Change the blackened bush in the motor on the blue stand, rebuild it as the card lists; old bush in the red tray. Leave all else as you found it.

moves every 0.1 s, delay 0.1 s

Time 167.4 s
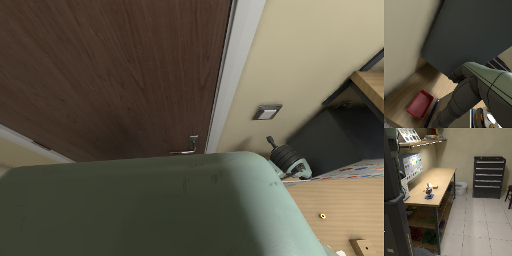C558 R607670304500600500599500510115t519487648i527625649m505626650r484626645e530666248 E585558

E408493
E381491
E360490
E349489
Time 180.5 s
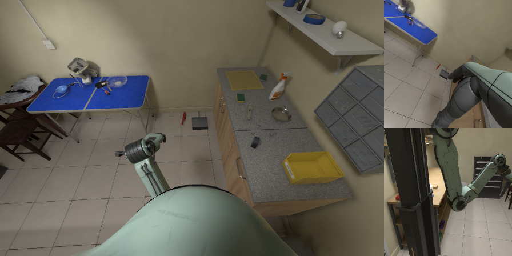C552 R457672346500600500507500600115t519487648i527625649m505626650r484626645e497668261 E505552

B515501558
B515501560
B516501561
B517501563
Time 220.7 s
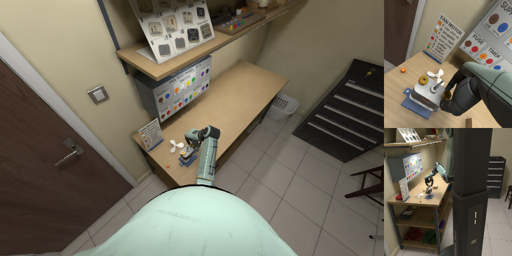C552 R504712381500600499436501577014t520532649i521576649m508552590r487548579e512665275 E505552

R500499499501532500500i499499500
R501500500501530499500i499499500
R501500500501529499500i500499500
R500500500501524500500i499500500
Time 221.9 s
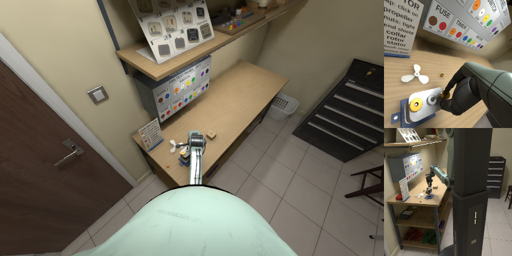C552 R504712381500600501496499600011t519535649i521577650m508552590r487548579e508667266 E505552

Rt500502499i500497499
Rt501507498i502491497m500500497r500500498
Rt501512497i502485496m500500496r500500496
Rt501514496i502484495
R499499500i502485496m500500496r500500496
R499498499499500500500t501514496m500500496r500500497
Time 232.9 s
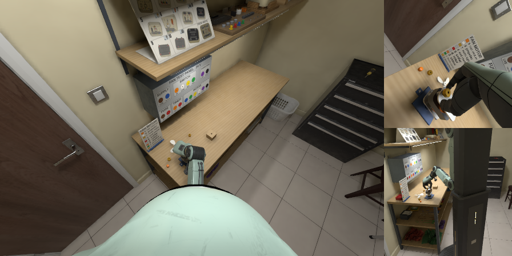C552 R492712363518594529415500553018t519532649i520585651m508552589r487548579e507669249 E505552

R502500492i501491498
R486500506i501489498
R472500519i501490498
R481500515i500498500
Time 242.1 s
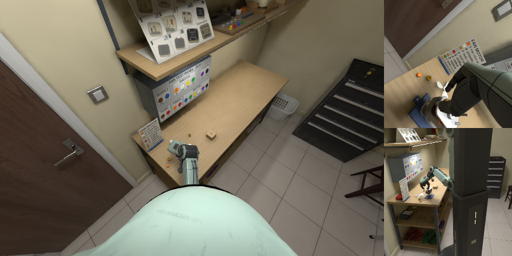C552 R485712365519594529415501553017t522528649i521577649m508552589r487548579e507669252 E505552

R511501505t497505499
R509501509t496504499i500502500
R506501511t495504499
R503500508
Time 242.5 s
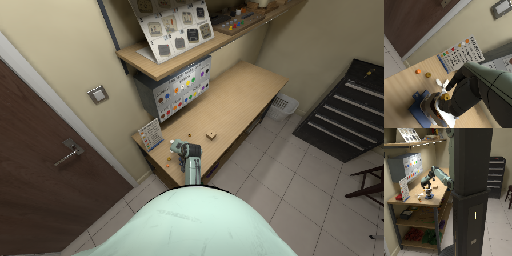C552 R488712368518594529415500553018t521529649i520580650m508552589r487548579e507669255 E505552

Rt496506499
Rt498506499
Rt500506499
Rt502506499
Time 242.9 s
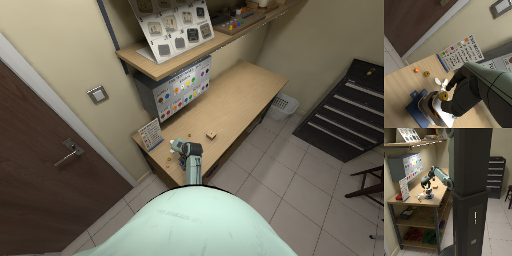C552 R489712369518594529415500553016t516531648i520580650m508552589r487548579e507669255 E505552

hold
R499500501t504505500
R498500505
R500500506t504506500
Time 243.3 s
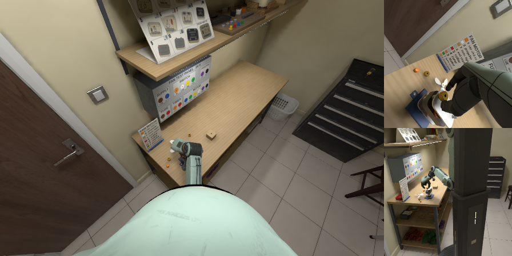C552 R489712370519594529415500553016t517531649i520580650m508552589r487548579e507669256 E505552

R513500497t504506499
R525500486t505505499
R515500487t502500500
R498500494t499496500
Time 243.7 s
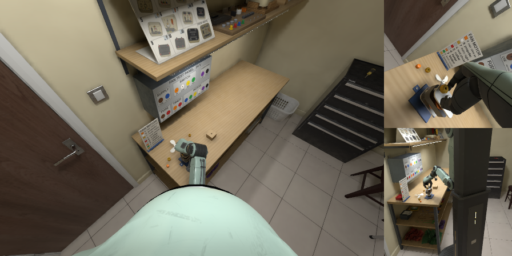C552 R495712367518594529415500553012t521536648i520583650m508552589r487548579e507669253 E505552

R490501495
R490501492i500496499
R494501489
R498500488i501494499
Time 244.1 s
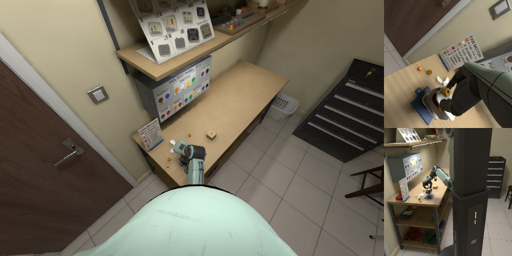C552 R492712364518594529415500553016t520533648i520584650m508552589r487548579e508669250 E505552

R503500488
R502501492i501493499
R486501507i501492499
R472501520i500493499
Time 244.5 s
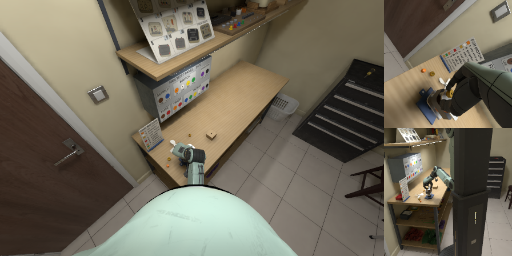C552 R489712362518594529415500553014t520533648i521578650m508552589r487548579e507669249 E505552

R481500516i500499500
R499500505i499503501
R508500503t497504500i499504501
R510500505t496504500
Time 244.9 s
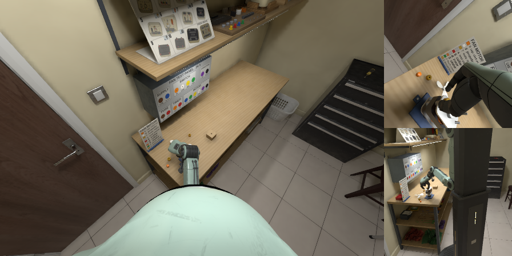C552 R486712366519594529415500553016t523531649i520579650m508552589r487548579e507669253 E505552

R509501509t495503500
R508501513t492501500
R505501516t488500500
R502501515t489504499
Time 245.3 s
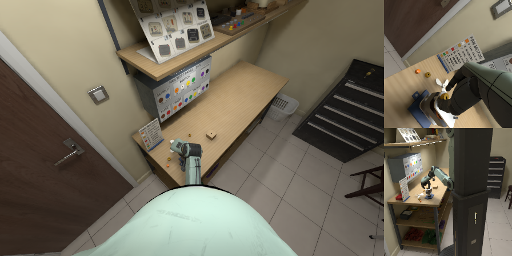C552 R489712369519594528415501553021t522526650i520580650m508552589r487548579e507669256 E505552

R503500507t491508498
R504500497t497506499
R504499488t500504499
R502499485500501500500t504500500
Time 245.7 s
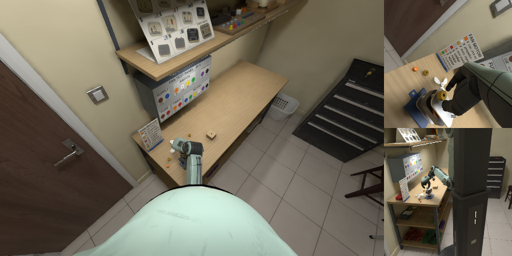C552 R490712369518594529415500553013t513534648i520580650m508552589r487548579e507669255 E505552

R500500490500508500500t505498501
R499500498500515500500t505497501
R499500501500518500500
R498500501500518500500
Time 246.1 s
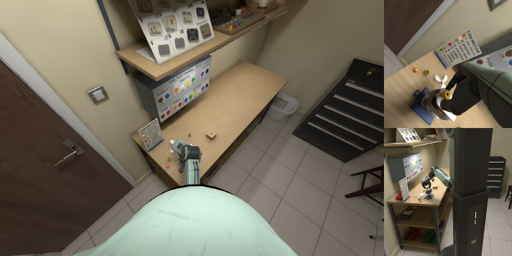C552 R490712366523594525427500568015t519532649i520580650m508552589r487548579e507669250 E505552

R499500500500518500500
R500500501500519500500
R499500501500519500500
R499500501501517499500
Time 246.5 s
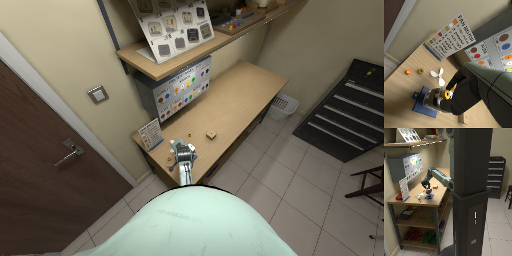C552 R490712366529594517450500586015t520532649i520580650m508552589r487548579e506669249 E505552

R499500501501510499500
R500500500500503500500
hold
hold
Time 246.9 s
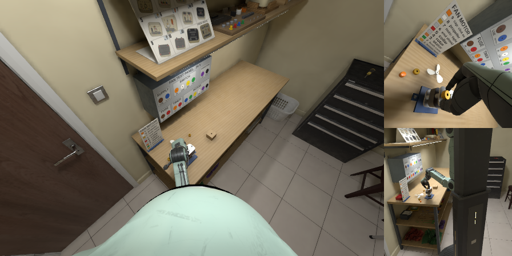C552 R490712366531594514458500591015t520532649i520580650m508552589r487548579e507669249 E505552

Rt500503500i500497500
Rt500507500i501494500
Ri501494500
Rt500506500
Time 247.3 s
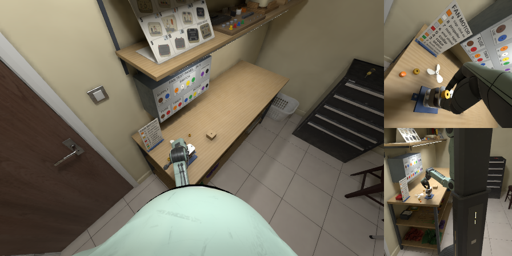C552 R490712366531594515458500591009t520536649i521577651m508552589r487548579e507669249 E505552

R500500500t500504499i500495499
Rt501509497i502489497m500500497r500500498
Rt501515495i502484495m500499496r500500496
Rt502516495i503483495
Rt502516495m500500496r500500496
R500498500m500500496r500500497
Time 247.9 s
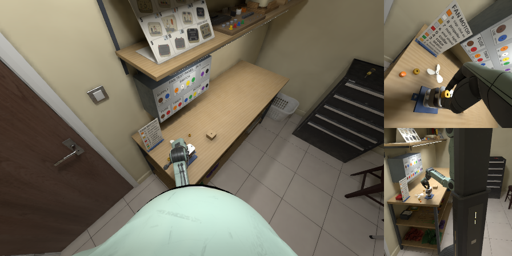C552 R490712366531594515458500591007t520538649i521575650m508551586r487548576e506669249 E505552

R500497500i502483495m500500496r500500497
Rm500500496r500501497
hold
Rm500500496r500501497
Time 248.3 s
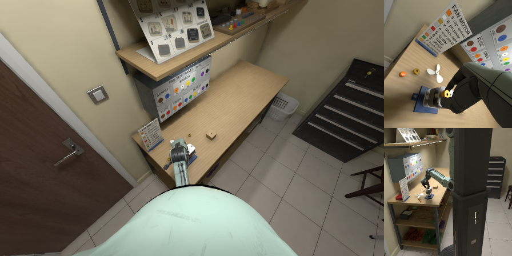C552 R490712366531594514457500591007t521538649i521575651m509552580r487549572e507669249 E505552

hold
R500498500t500516496m500501498r500501497
R500491500
R500482500m500502499r500502499
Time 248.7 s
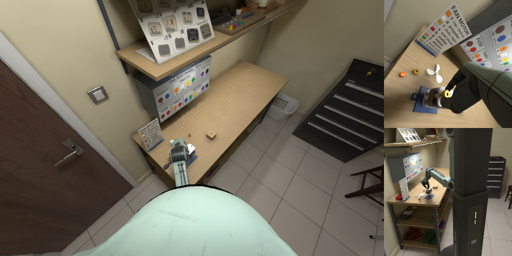C552 R490710366531594514458500591007t520538649i521575651m509552577r487550568e506669250 E505552

R499476499500499500500
R498476498500497500500
R495487494500493500500
R491500489499488500500
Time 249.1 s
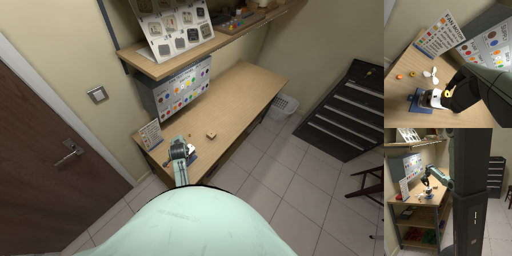C552 R489701366530594516454500589008t520538649i521575651m509554576r487552568e506669250 E505552

R488512485499485500500
R486521483500483500500
R485529482500483500500
R485535482500483501500
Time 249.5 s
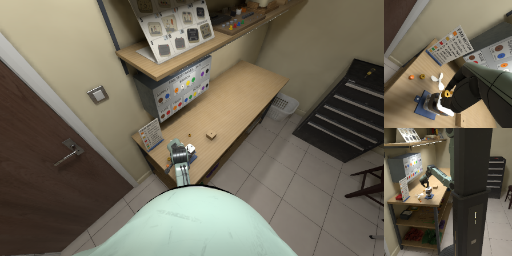C552 R484708359527594522434501575008t520538649i521575651m509554576r487552568e508669243 E505552

R487541484500484501500
R489544486500486501500
R492545490500489500500
R495543494500491500500
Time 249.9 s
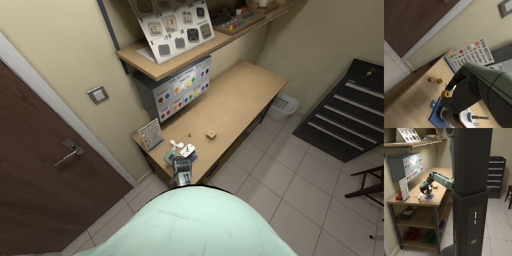C552 R478726353521594528419501559008t520538649i521575651m509554576r487552568e508669238 E505552

R497535497
R499525499500498501500
R500515499
R500508499
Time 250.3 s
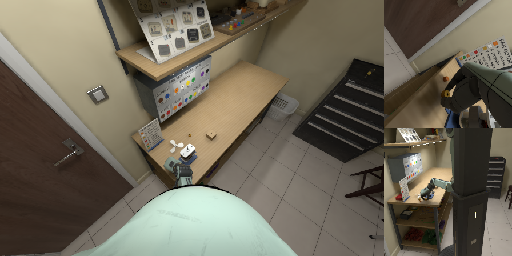C552 R477740351518594529415500553008t520538649i521575651m509554576r487552568e508669239 E505552

R500504500
R500501500
hold
hold
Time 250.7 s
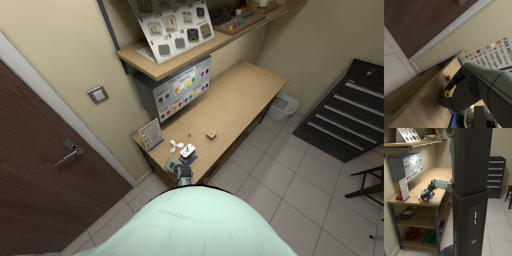C552 R477742351518594529415500553008t520538649i521575651m509554576r487552568e508669240 E505552

Rt500512496i502487496
R500500500500499500500t500504499i501496499
Rt500499500i500501500
hold
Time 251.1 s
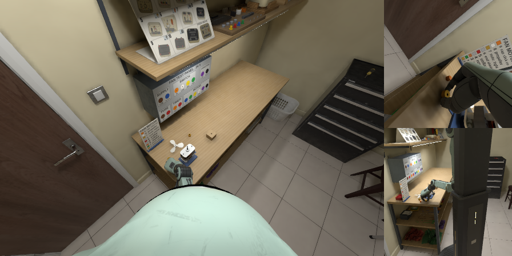C552 R477742351518594529415500552009t520537649i521576651m509554576r487552568e508669240 E505552

Rt500499500
Ri500501500
Rt500497500i499503500
R500498500t500494499i499506499m500499503r500499503
R500489500t500491499i499507499m500497505r500499506
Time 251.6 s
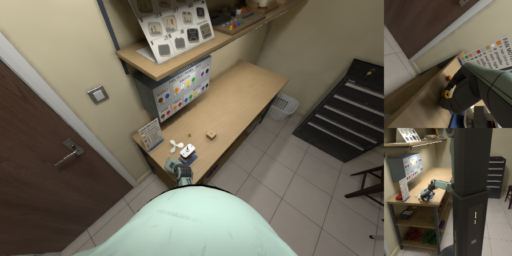C552 R477741351518594529415500552015t520533649i520580651m509554577r487552569e508669240 E505552

R501477500t499490500i499509500m500497506r500499506
R503463503498501501500t500490500i500509500m499499508r500499506
R505453506496502503500t500490500i500510500m499501507r500498505
R510450512494503505500t500489500i500510500m500502506r500498505
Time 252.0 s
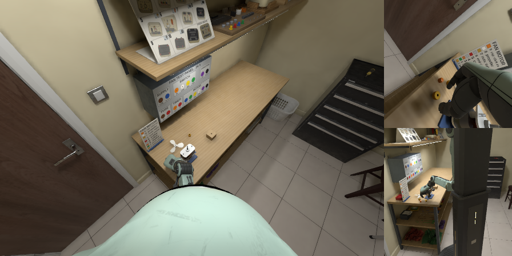C552 R478726353516595527415499553031t520521648i520591650m508551586r487550577e508669240 E505552

R515452518492504506500i500508500m500501503
R520454523490504507500
R524457526489505508500m500500501
R527462530487506509500
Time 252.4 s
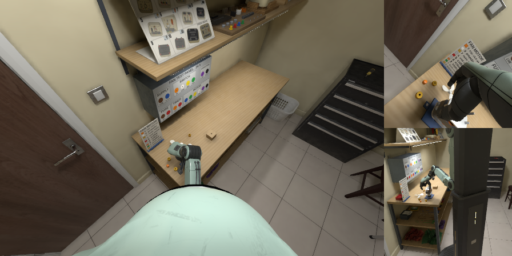C552 R486706361507599513419498559043t519513649i520599650m508552589r487548580e507669256 E505552

R529468532487506510500
R528478530487505510500
R523490524489505509500
R513508515493504506500
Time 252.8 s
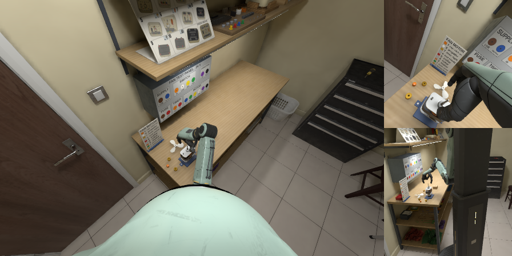C552 R496696373492599494425498566044t519513649i520599650m508552590r487548580e513664278 E505552

R505525506496502502500
R501535501
R500539499
R500533499501500500500
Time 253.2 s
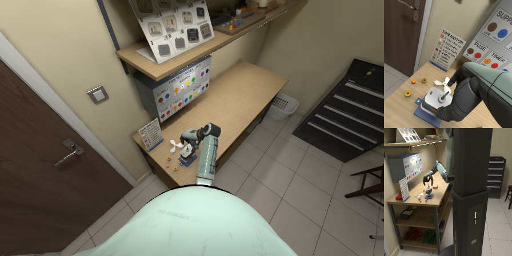C552 R498710374490599490426499567044t519513649i520599650m508552590r487548580e514663280 E505552

R500523500
R500511500
hold
R500499500
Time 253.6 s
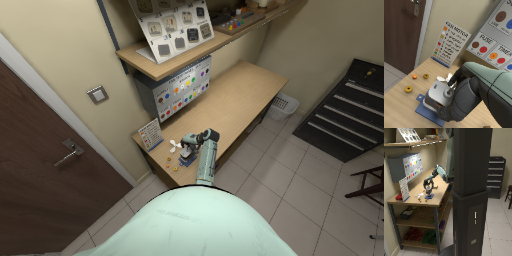C552 R498717374490599490426499567044t519513649i520599650m508552590r487548580e513664279 E505552

hold
Rt500502500i500499500
Rt500506500i500496500
Ri500495500
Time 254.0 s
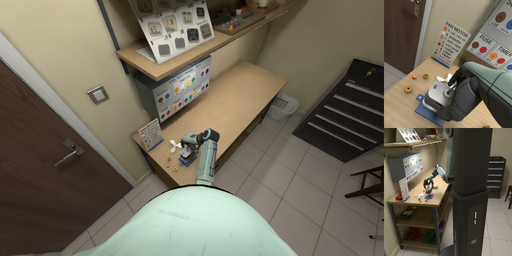C552 R498716374490599490426499567041t519515649i520598650m508552590r487548580e513664279 E505552

Rt500505500i500495500
Rt500504500i500495500
Rt500504500i500495500
Rt500502500i500497500
Rt501508499i501491499m500500497r500500498
Rt501515498i502484498m500499496r500500496
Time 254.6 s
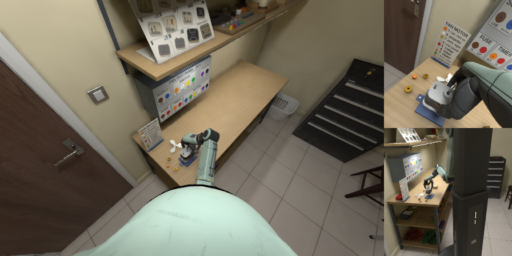C552 R498716374490599490426499567034t519520649i519593650m508552589r487548579e513664279 E505552

Rt501517497i502482497
R500498500t501519497i502481497m500500496r500500496
R500489500m500500496r500500497
R500479500m500500496r500500497
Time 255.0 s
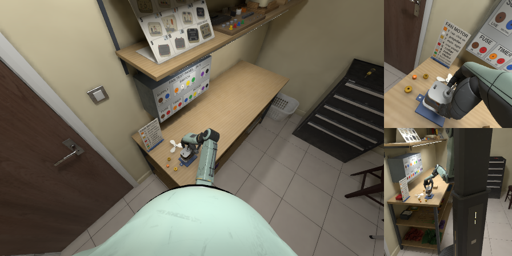C552 R498714374490599490426499567032t519521649i519592650m508552584r487548574e513664279 E505552

R500471500m500500496r500501497
R500466500
R500464500m500500496r500501497
R500466496
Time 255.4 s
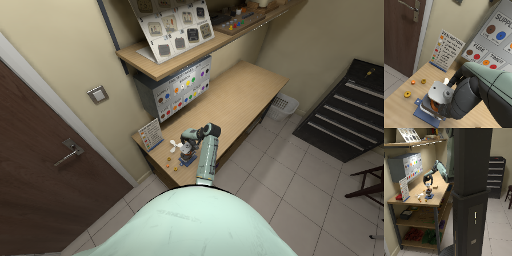C552 R498700374490599491426499567032t519521649i519592650m508552579r487549571e514663280 E505552

R503476482m500501497r500501497
R505490467
R506507459
R506523456m500501499r500502499
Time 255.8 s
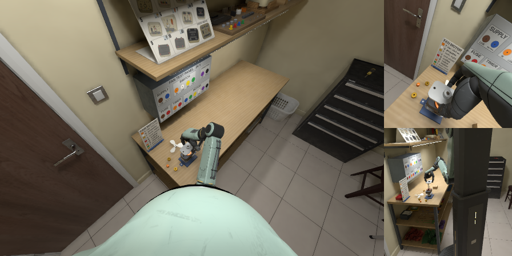C552 R500695362490599491426498567033t519521649i519592650m508553576r487550568e513666271 E505552

R505535461
R504542467
R504546474
R503549480
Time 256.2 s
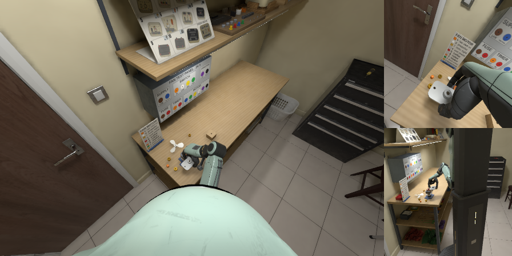C552 R502713347490599491426498567033t519521649i519592650m508554576r487552567e509669254 E505552

R502550487
R501548491
R501539496
R500529499
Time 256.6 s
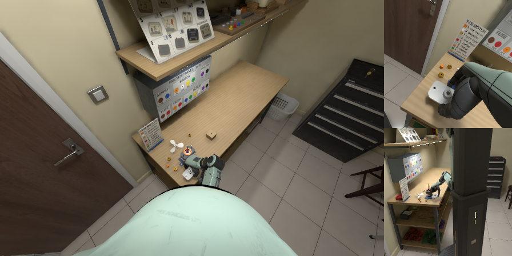C552 R503734342489599490426499567033t519521649i519592650m508554576r487552567e508669250 E505552

R500518500
R500509500
R500503500
R500501500
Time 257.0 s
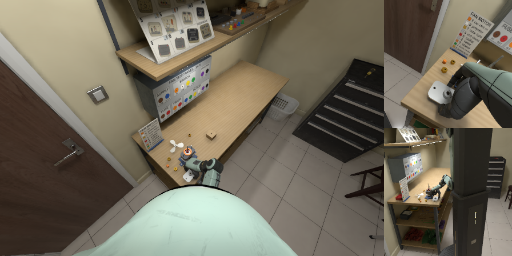C552 R503739343490599490426499567033t519521649i519592650m508554575r487552567e508669251 E505552

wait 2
Rt501514498i502486498
R500500500500499500500t500505500i500495500
Rt500499500i500501500
hold
